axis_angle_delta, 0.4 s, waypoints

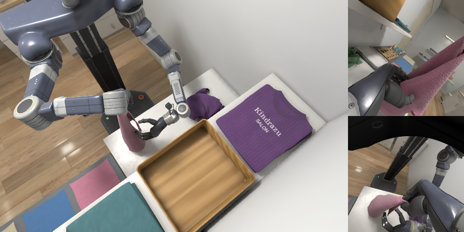R 442 -69 494, 13 -4 -99, -94 31 -14, 0, tips 16 40 124, 22 50 126, 3 47 125, -12 47 122, -28 49 109. L 468 -41 281, -70 -65 -29, -68 73 0, 39, tips 15 -19 125, 21 -74 125, 4 -73 126, -12 -74 122, -28 -77 109. Base. Camera 848 -98 1286, -30 22 -93, 59 81 0

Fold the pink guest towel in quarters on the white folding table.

right position: 0.0 0.0 0.0; rotation: -0.83 -0.19 0.52 0.1; thumb: 0.5 4.2 -2.6; index: -0.4 -2.6 -1.4; middle: 0.3 -1.3 -0.8; ring: 0.0 0.0 0.0; little: 0.0 0.0 0.0
left position: 0.0 0.0 0.0; gripper: 2.3; thumb: 0.0 -0.8 0.0; index: 0.0 0.8 0.0; middle: 0.0 1.0 0.0; ring: 0.0 0.8 0.0; little: 0.0 0.7 0.0
